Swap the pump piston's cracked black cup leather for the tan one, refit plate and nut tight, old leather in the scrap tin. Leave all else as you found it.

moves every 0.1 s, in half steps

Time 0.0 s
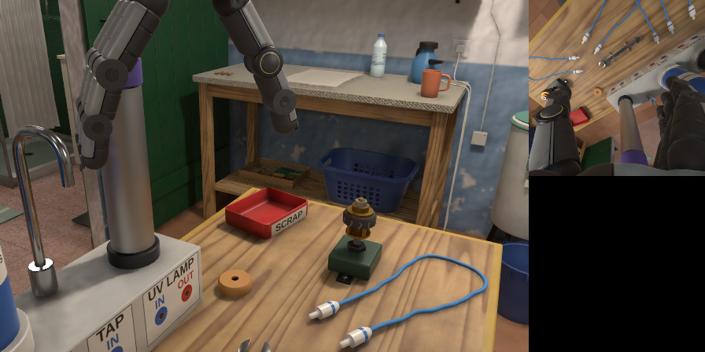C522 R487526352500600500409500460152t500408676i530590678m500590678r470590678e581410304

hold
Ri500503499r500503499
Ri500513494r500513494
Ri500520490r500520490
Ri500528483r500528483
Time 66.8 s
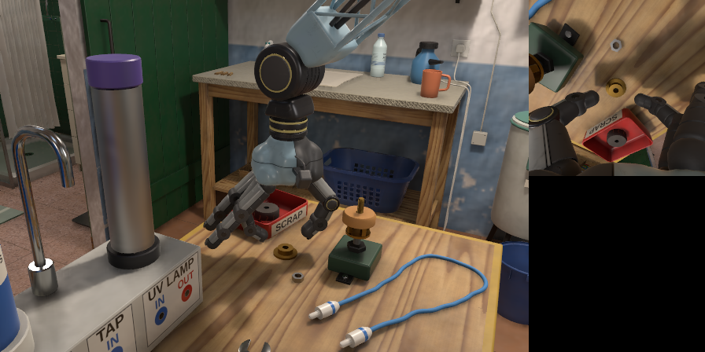C522 R513594423500600500401500484057t500459665i530625657m500540667r470624657e584453367

hold
hold
R502514501t500502497m500498497
R503530499t500505493m500494493
R501540498
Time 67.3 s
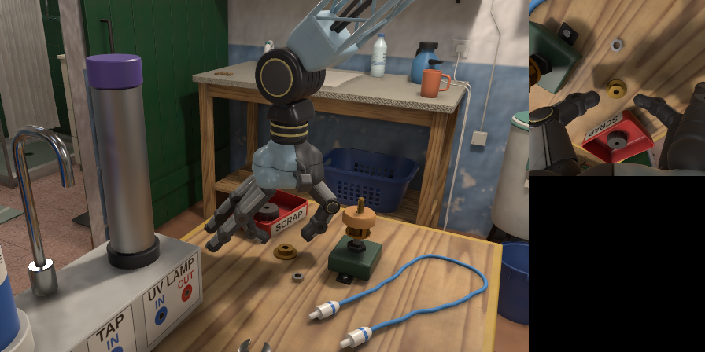C522 R514597423500600500401500484052t500461662i530625657m500537664r470625657e583455368

R500536500m500496497
R500528500m500498499
R500520500t500501500
R500510500t500498504m500498499
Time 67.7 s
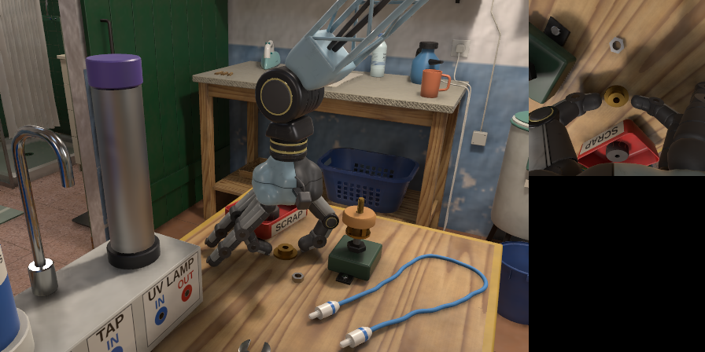C522 R514603423500600500401500484045t500464657i530625657m500533660r470625657e582458370

Rt500501503i500498502m500495498r500496503
Rt500501500i500500499m500500501r500501500
Ri500499500m500498500r500500501
Rt500501499i500501499m500503501r500502498
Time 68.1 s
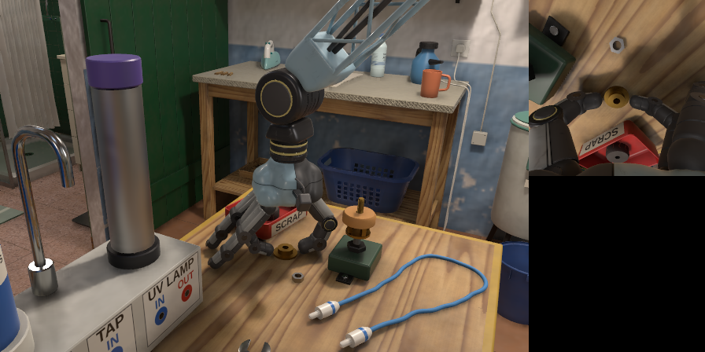C522 R514603423500600500401500484043t500465658i530621660m500531660r470624657e582458370

Rt500501499m500497500
R500500500500498500500t500505500m500493500
Rt500508500m500490500
Rt500511500m500495500
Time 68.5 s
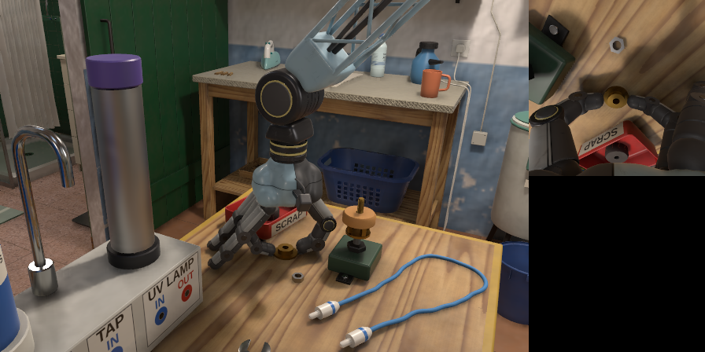C522 R513603423500600500401500484036t500467658i530623659m500527660r470620661e582458370

Rt500499500m500499500
Rt500500499i500501499m500496498r500504496
Rt500501497i500498502m500492496r500501499
Ri500494505m500493497r500497502
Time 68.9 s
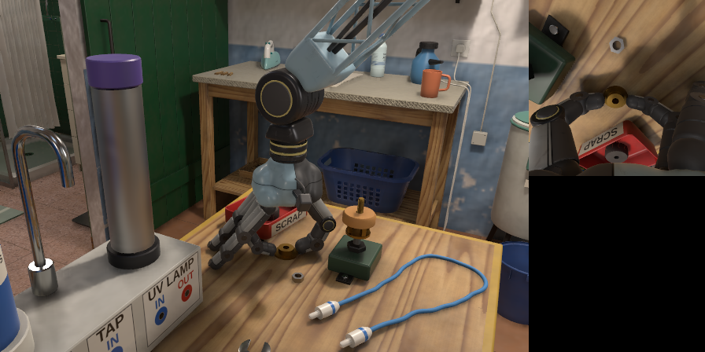C522 R513603423500600500401500483033t500468658i530621660m500525660r470619662e582458370

Rt500505498i500493506m500492497r500495504
Rt500506498i500492506r500494505
R503496499i500493505m500492497r500494505
R504488500i500493505m500491497r500494505
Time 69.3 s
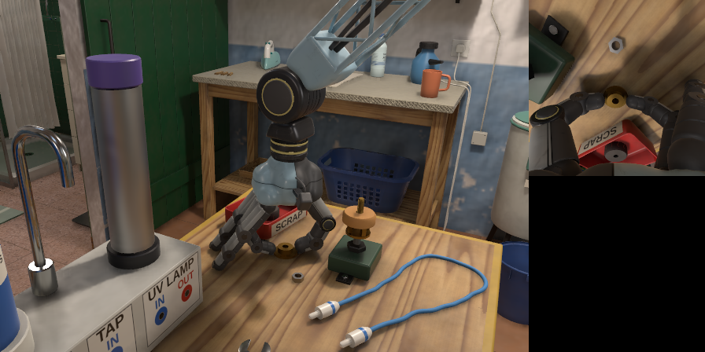C522 R513603423499600500401499483033t500469658i530614666m500525660r470614666e582458370

R504470500i500492505r500494504
R502452501i500492505
R503430499i500494504m500491496r500498501
R507412499i500493504
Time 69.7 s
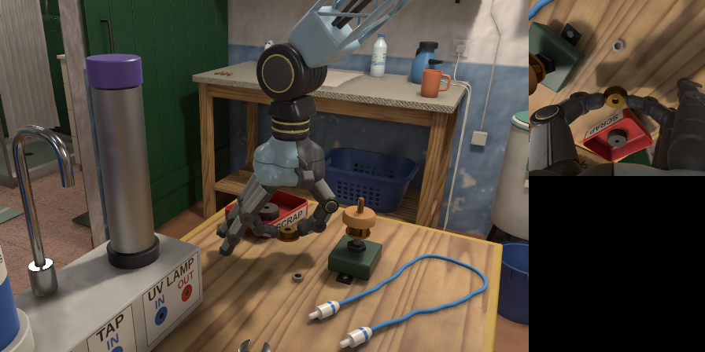C522 R514592423500600501401500483033t500469658i530605672m500525661r470604673e584453367

R517398496
R527394492i500497501
R544404488i500498501
R563418485i500497501e557446457
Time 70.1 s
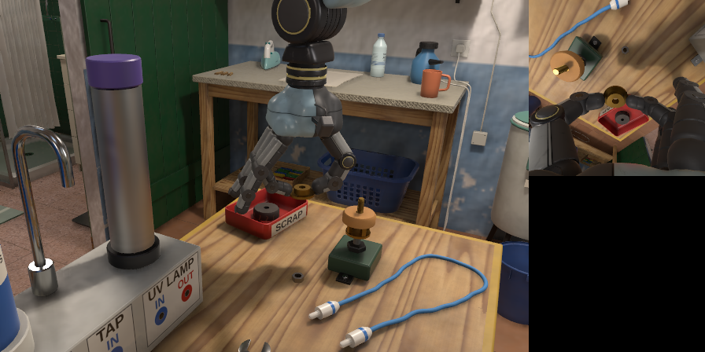C522 R521572421500600501401500483033t500469658i530600674m500525661r470603674e591441358

R582442481498502499500
R593466476i500497501
R589490475i500496501
R573510481
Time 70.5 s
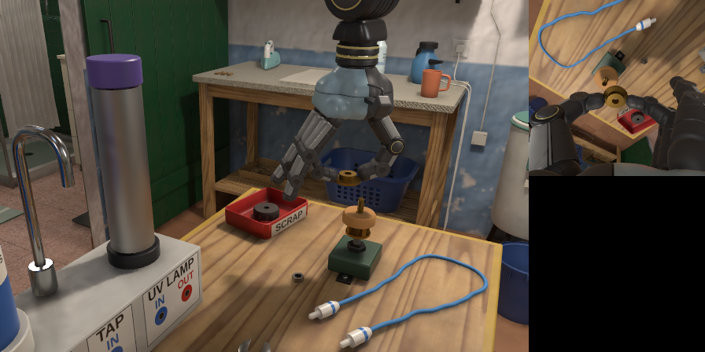C522 R538566416500600501401500484033t500469658i530595676m500525661r470603674e603431349

R549522488
R522526494
R503520497
R500510500
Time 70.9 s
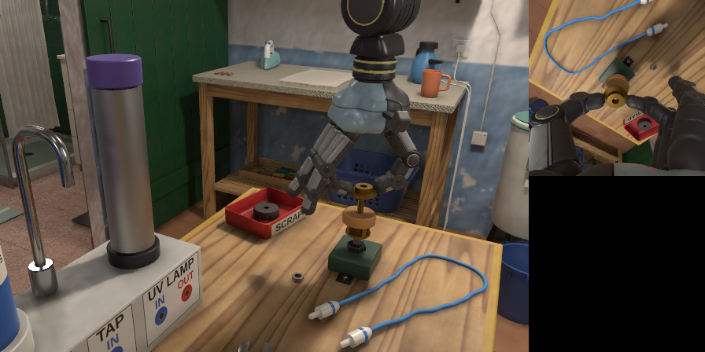C522 R542571415500600500401500484033t500469658i530594676m500525661r470603674e605431349

hold
hold
hold
hold
R498500499
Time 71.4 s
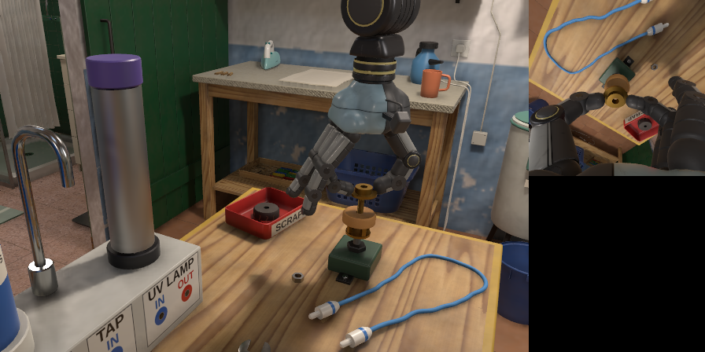C522 R543571415500600500401500484033t500469658i530594676m500525661r470603674e605431349

R496502498
R496504498
R498506499
R500506500
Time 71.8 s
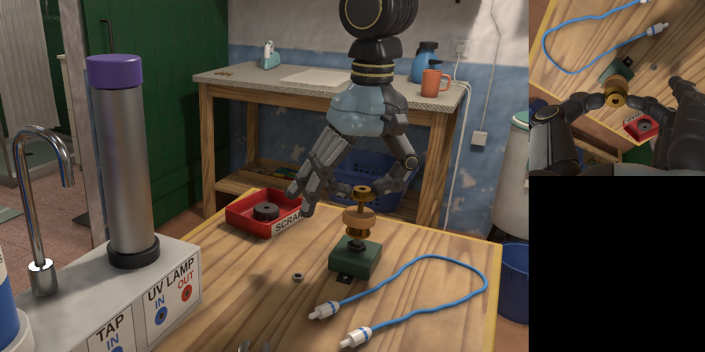C522 R542572415500600500401500484033t500469658i530594676m500525661r470603674e605432350

R501506503
R501506503
R500506500
R501506498
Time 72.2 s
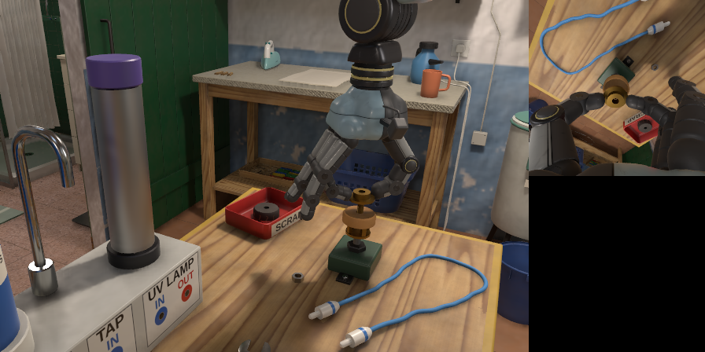C522 R542573415500600500401500484033t500469658i530594676m500525661r470603674e605432350

R501508498
R501510498
R500510500
R500510500
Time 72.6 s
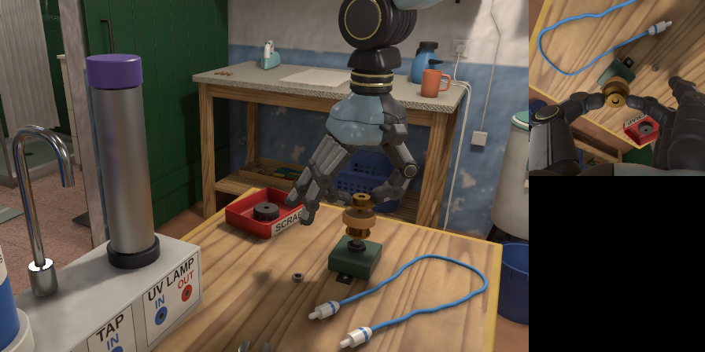C522 R542575415500600500401500484033t500469658i530594676m500525661r470603674e604433351

R500510500
R500510500
R500510500
R500510500
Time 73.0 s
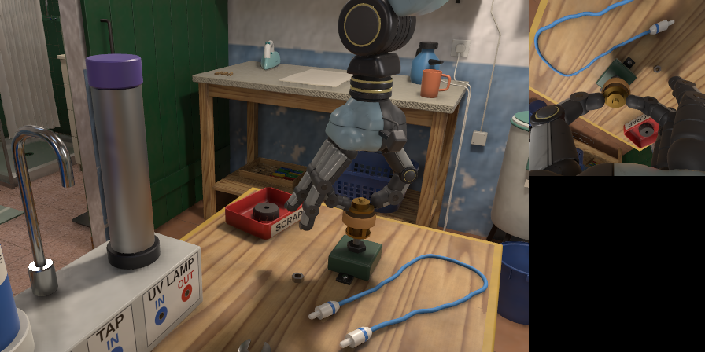C522 R542578415500600500401500484033t500469658i530594676m500525661r470603674e604434352

R500510500
R500508500
hold
hold
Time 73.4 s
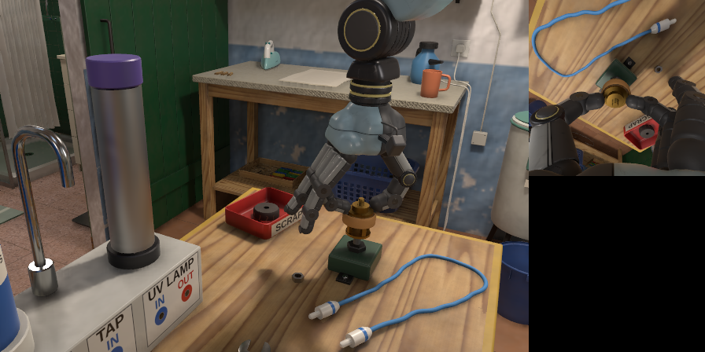C522 R542579415500600500401500484033t500469658i530594676m500525660r470603674e603435353

hold
R501502498t500503499m500495498r500503498
Rt500501500m500499500r500501500
R500500500500498500500t500499500m500501500
R500500500
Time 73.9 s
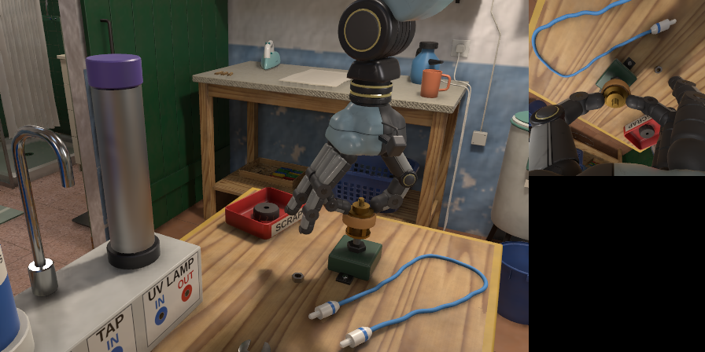C522 R542579415500600500401500484033t500468658i530594676m500525660r470603674e604435353

R500490500t500498500m500502500r500501500
R498476499500502500500t500497500i500506498m500504500r500503498
R491458496500506500500t500495500i500514493m500507500r500510493
R480450491500512500500t500497500i500517491r500512491
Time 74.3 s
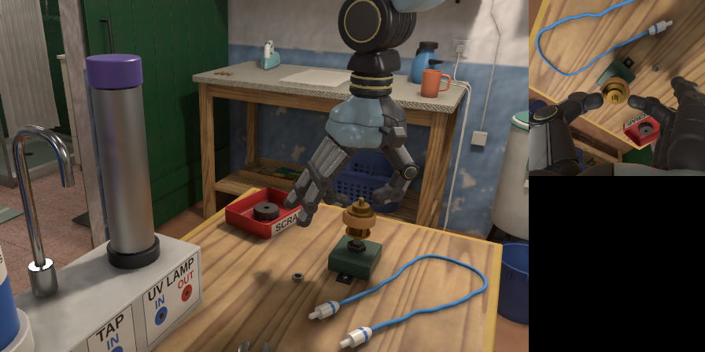C522 R542575415500600500401500485039t500466658i530600674m500529660r470604673e604433351

R451458477500530500500t500499500i500516490r500511492
R424480465500548500500i500515490r500516488
R407514458500560500500t500501500i500513490
R412546461500562500500
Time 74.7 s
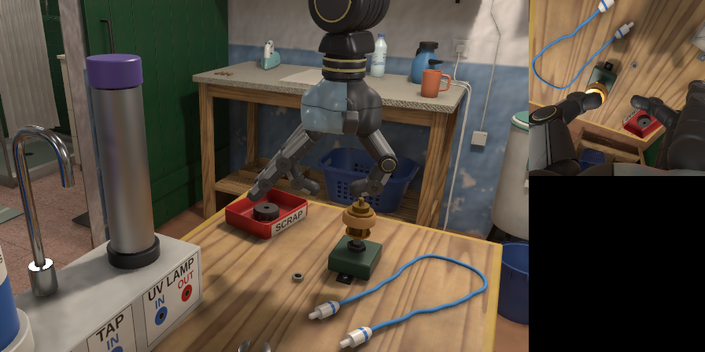C522 R528570409500600500401500514044t500465658i530621660m500532660r470617663e594430346

R435576470500562500500r500507493e424530520
R453592478500560500500i500505496e432540527
R475592487500548500500r500505496
R490578493500534500500i500504497
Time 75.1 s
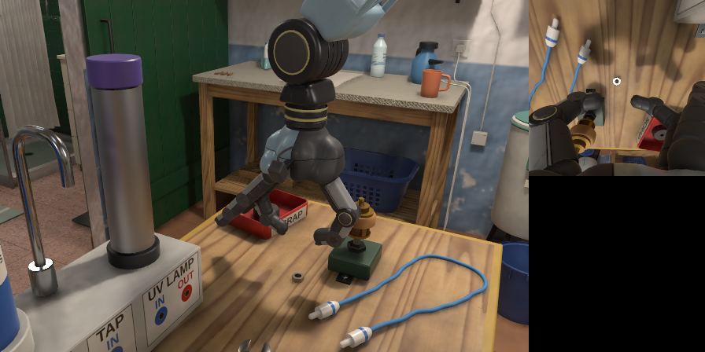C522 R517587404500600500415501552044t500465658i530624658m500532660r470620661e579437351

R499554497
R500536500502506501500
R500518500
Rr500502498
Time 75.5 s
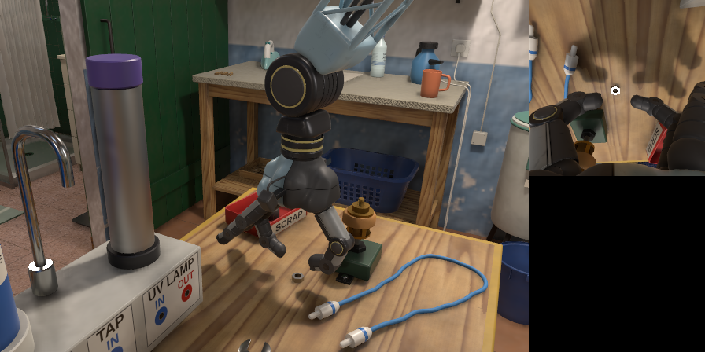C522 R517596404500600500419500559044t500465658i530624658m500532660r470624658e575441354

hold
hold
hold
R503510499500504500500t500505500m500496500r500502498
R503522499500508500500t500507500m500493500
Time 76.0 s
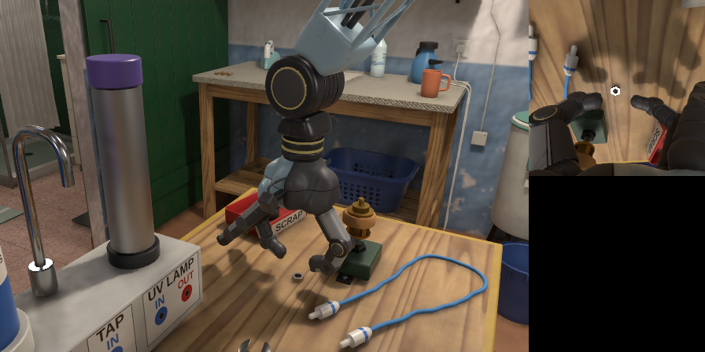C522 R517596404500600500419500559044t500465658i530624658m500532660r470623659e575441354

R501532498m500495500r500502498
R498530499t500504500m500495500
R500522500t500503500m500495500
R502516501m500495500
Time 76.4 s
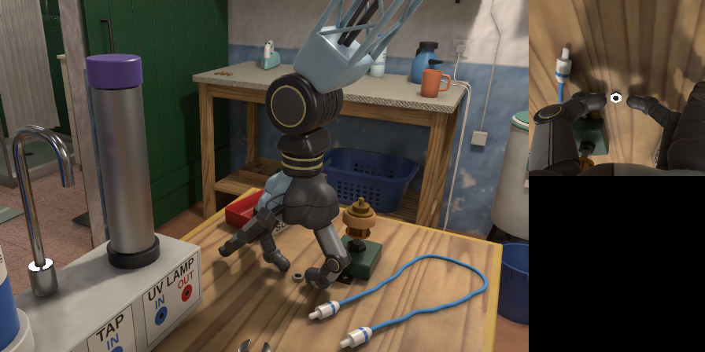C522 R517602404500600500421500562030t500472658i530624658m500525660r470622659e573444356

Rt500503500
Rt500503500
Rt500501499i500500499m500497499r500502498
Ri500501499m500500499
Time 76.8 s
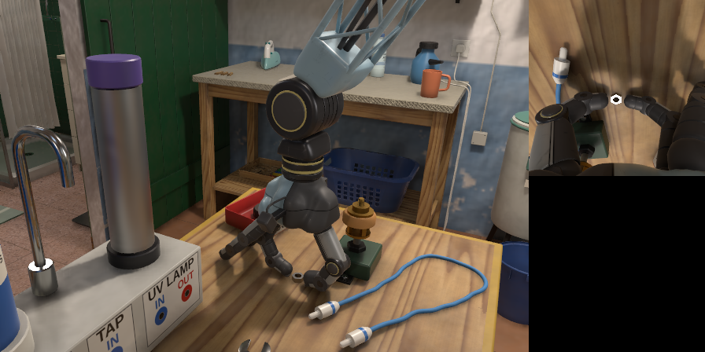C522 R517603404500600500421500562023t500475658i530623658m500521660r470622660e573445356

Rt500502500i500502498m500501500r500504496
Rt500503500i500503497m500497500r500503497
Rt500505500m500496500
Rt500505500m500495500
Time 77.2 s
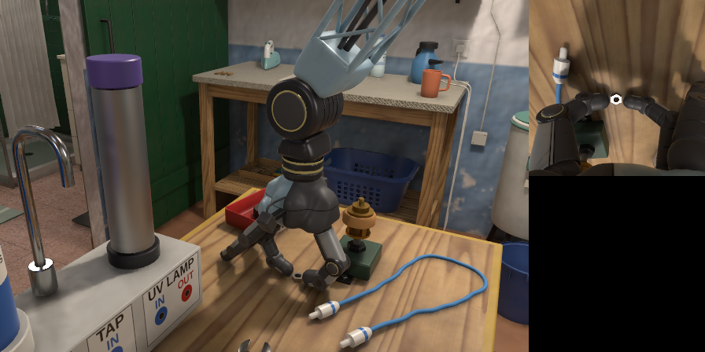C522 R517603404500600500421500562020t500476658i530622660m500520660r470621660e573445356

Rt500504500m500495500
Rt500504500
Rm500497500
Rt500502498i500503497m500496497
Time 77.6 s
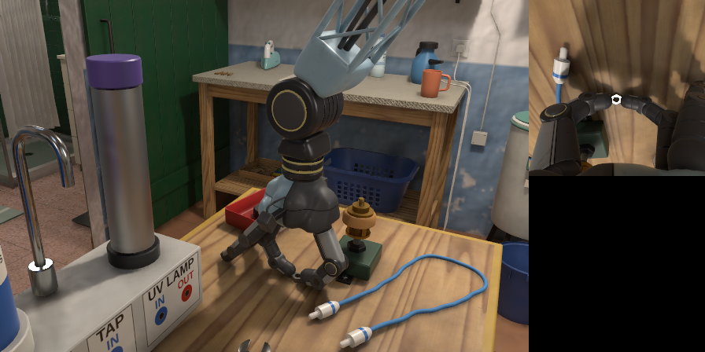C522 R517603404500600500421500562012t500481658i530621661m500516660r470621661e573445356

Rt500501498i500502498m500495497r500502498
Rt500502498i500501499m500494497r500501499
Ri500501499m500495499r500500499
R500496500i500501499m500496499r500501499
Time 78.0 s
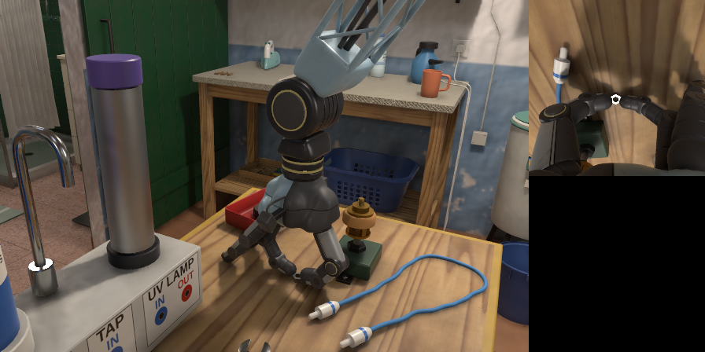C522 R517603404500600500421500562010t500481657i530619662m500514659r470618663e573445356

R500486500t500503499i500501499m500495499r500501499
R500470500500498500500t500504499i500501499m500495498
R502452501500496500500t500505498i500501499m500494497r500501499
R504432502500486500500i500501499m500493497r500501499
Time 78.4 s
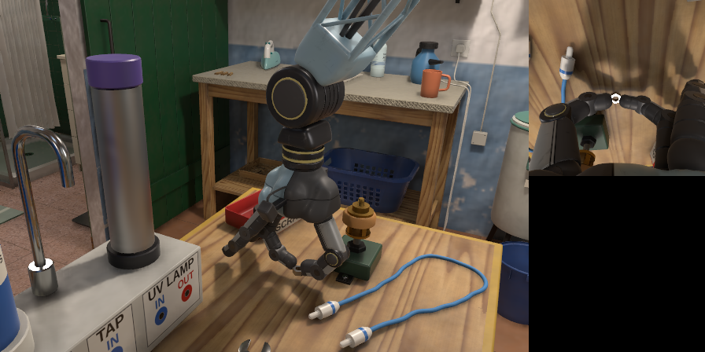C522 R518598404500600500420500561009t500481658i530616665m500514660r470616665e575442354

R506416502497470501500t500506497i500500499m500492496r500500499
R511404505497454501500i500500499m500491496r500500499
R523398512500446500500t500507497i500499500m500490495r500500499
R536400518500444500500t500507496i500501500m500489494r500501500
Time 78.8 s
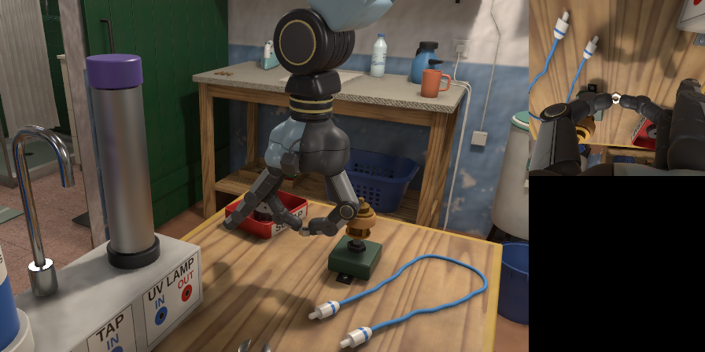C522 R520579405500600500407500536009t500481658i530610669m500514660r470610669e585433348

R553412525500444500500i500501500r500501500
R568438533498446499500t500506497i500500499m500490495r500500499e577484494
R581466539498448499500i500498501m500491495r500498501
R579490538498456499500m500491496r500498501
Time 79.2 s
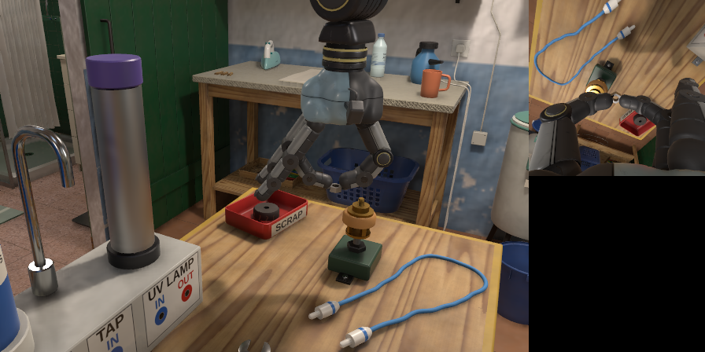C522 R533566410500600500400500498009t500481658i530606671m500514660r470606671e600429346

R567510531500470500500t500505497m500492496
R543522521500484500500
R520528509i500504497
R506522502m500493496
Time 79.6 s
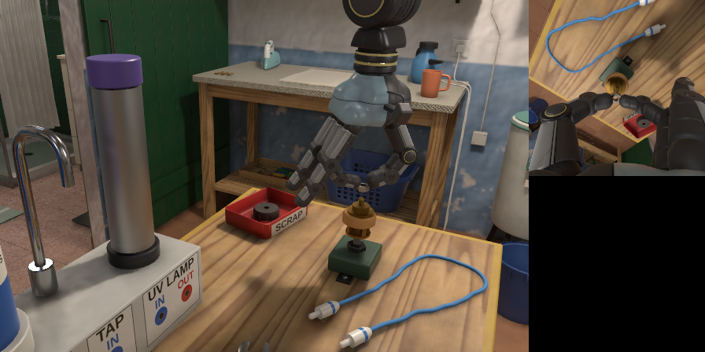C522 R543569415500600500401500484009t500481658i530603673m500514660r470603673e606431348

Rt500505498
hold
hold
hold
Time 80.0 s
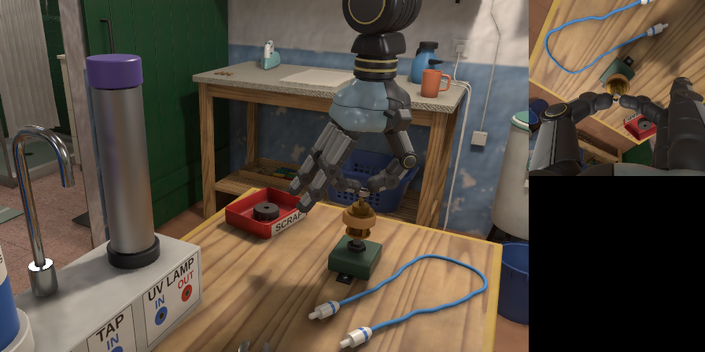C522 R543570415500600500401500484009t500481659i530602674m500514660r470603673e606431349

Rm500493497
hold
Rt500504498m500494497
Ri500507496
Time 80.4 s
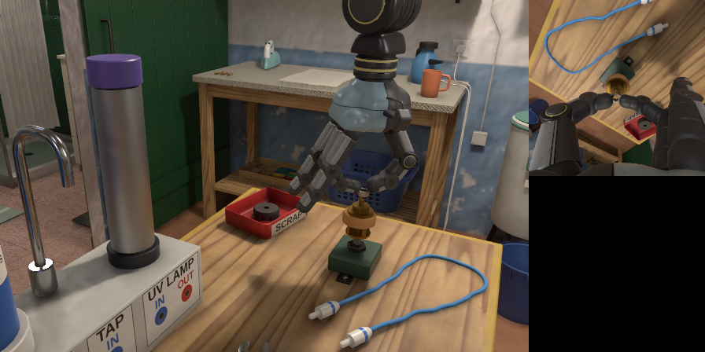C522 R543570415500600500401500484009t500481659i530602674m500514661r470603673e606431349

R498500499r500506496
R498502499i500508495r500507496
R496506498t500503498r500507495
R498506499i500504497m500495497r500506496
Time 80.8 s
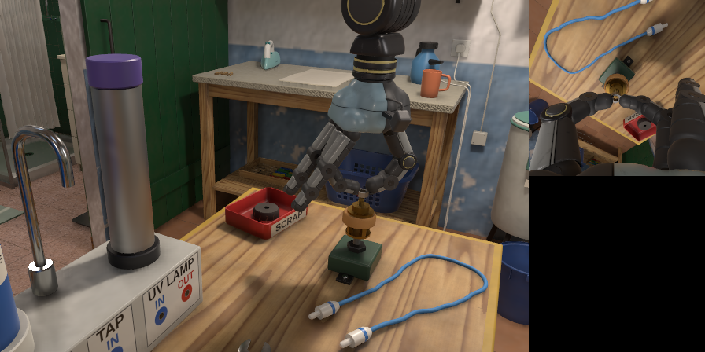C522 R542571415500600500401500484009t500481659i530609670m500514661r470608671e605431349

R498506499
R500506500i500502498r500499500
R499506502t500504498m500494497r500500499
R499506502i500504497r500499500
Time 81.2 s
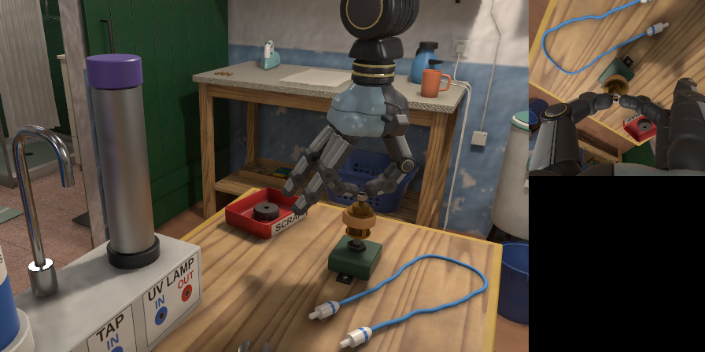C522 R542572415500600500401500484009t500481659i530606671m500514660r470609669e605432350

R500506500r500495503
R501506498i500504497r500492505
R501506498
R500506500
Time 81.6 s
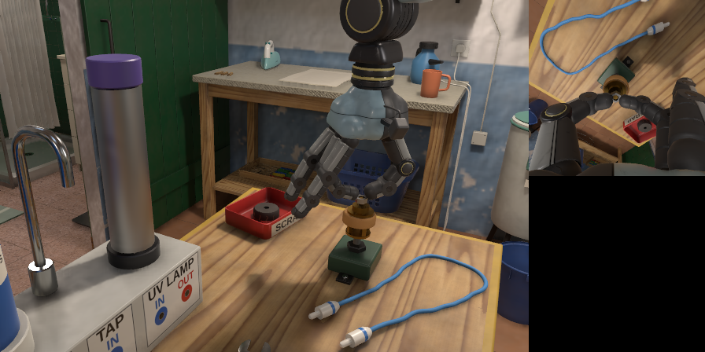C522 R542573415500600500401500484009t500481659i530605672m500514660r470603673e605432350

R500506500
R500506500
Rr500498501
R500500500t500505497i500505497
Ri500504497m500493497r500497501
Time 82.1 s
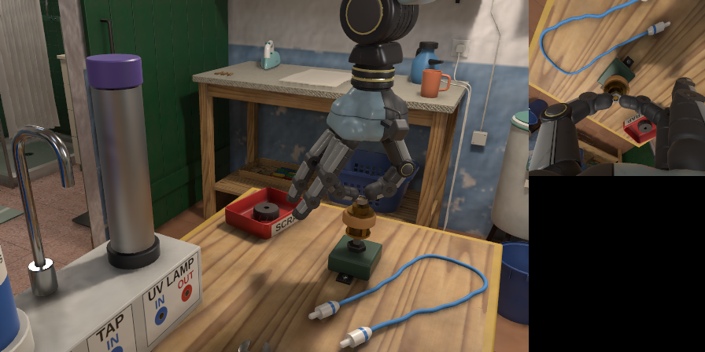C522 R542573415500600500401500484009t500481659i530605672m500514660r470601674e605432350

Rr500497501
Ri500501499r500497501
Ri500496502r500496501
Ri500494503r500497501
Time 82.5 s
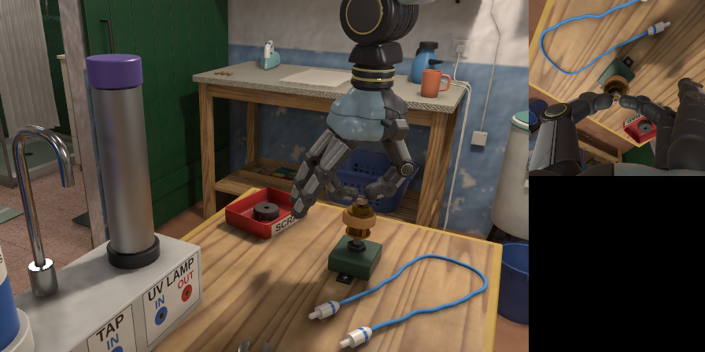C522 R542573415500600500401500484009t500481659i530606671m500514660r470595676e605432350

R500500500500502500500
R500500500500510500500i500495503m500494497
R502500501500524500500i500495503
R502500501500546500500
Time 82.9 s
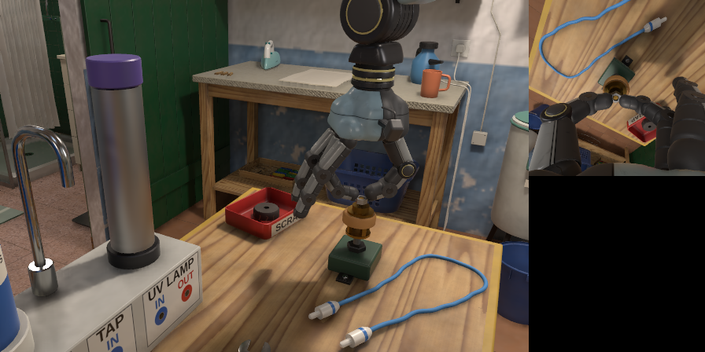C522 R542573415500600500400500495009t500481658i530599675m500514660r470595676e604432350

R502500501500566500500
R502500501500586500500
R502500501500598500500
R502500501501604498500
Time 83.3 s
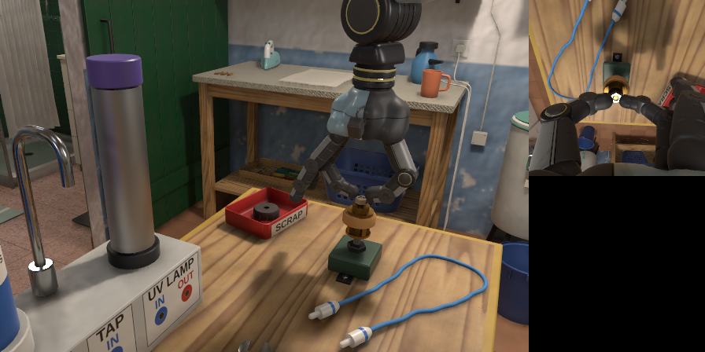C522 R542573415499600500416499554009t500481658i530598676m500514660r470595676e597430347

R502500501499604497500
R502500501501604498500
R502500501500604500500e465494485
R502500501500606500500
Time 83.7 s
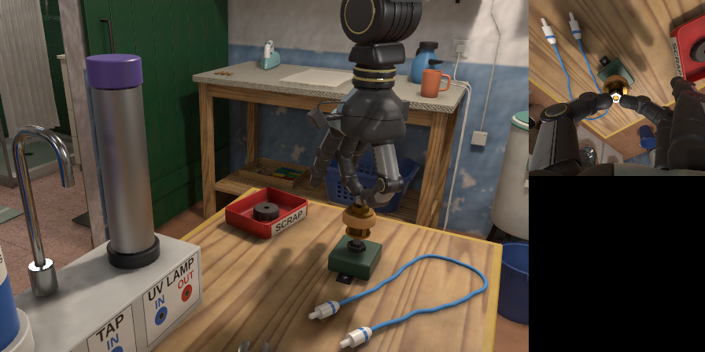C522 R543573415500600500474500596009t500481658i530598676m500514660r470595676e589428343

R502500501500604500500
R500500500501604498500
R500500500501604498500
R499500502501604498500
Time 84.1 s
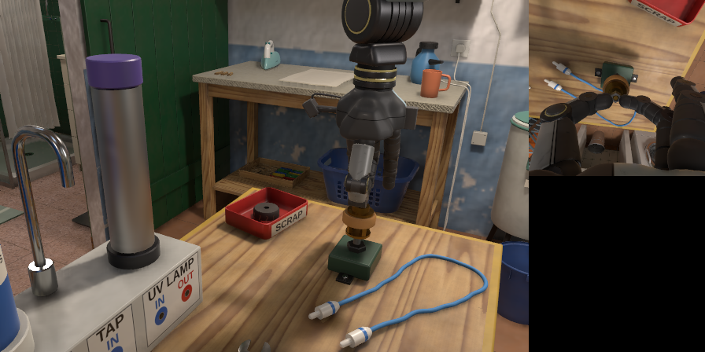C522 R543573415500600500546500589009t500481658i530598676m500514660r470595676e581427339

R499500502501604498500
R499500502501606498500e465500485
R499500502500606500500
R500500500500604500500
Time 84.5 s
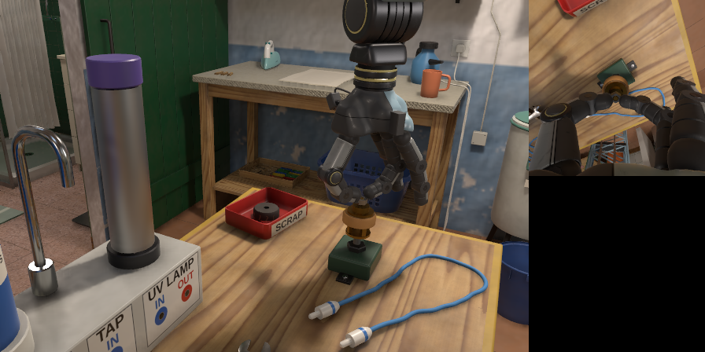C522 R543574415499600499594501535009t500481658i530598676m500514660r470595676e574427336

R500500500501604498500
R500500500501604498500
R499500502501604498500
R499500502501604498500
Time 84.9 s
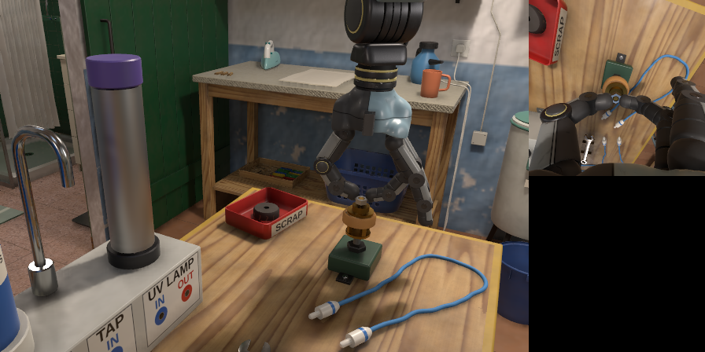C522 R543574415500600500593500463009t500481658i530598676m500514661r470595676e565428332

R499500502501600498500
R498500499500586500500
R500500500500564500500
R500500500500536500500t500503498i500501499
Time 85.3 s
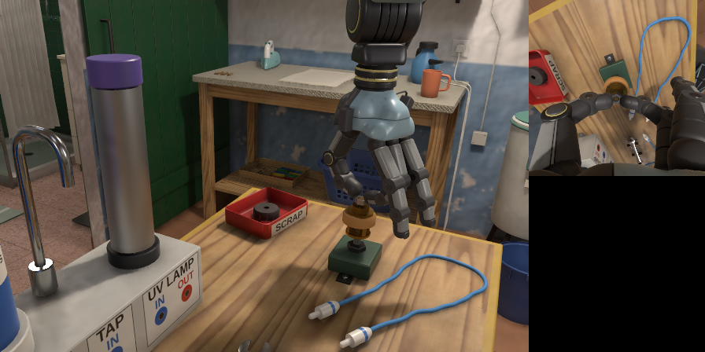C522 R543574415500600500560500420009t500482658i530598676m500515661r470595676e558429329

hold
Ri500500499r500501500
Ri500498500
Ri500498501
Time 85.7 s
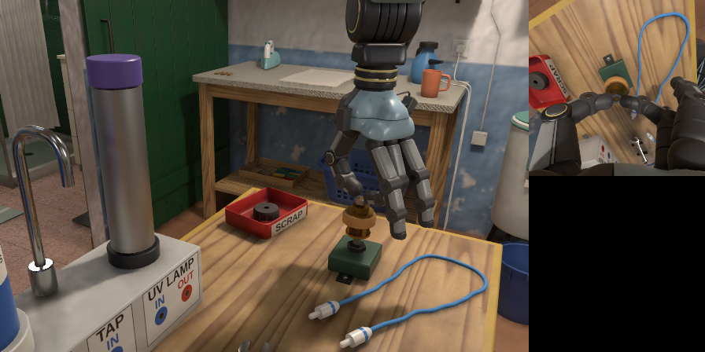C522 R543574415500600500558500418009t500482658i530596675m500515661r470596676e557429329

Rt500501499i500500501m500497498
R498500499500498500500t500499500i500502500m500500501r500499500
Rm500501500
R498502499500496500500
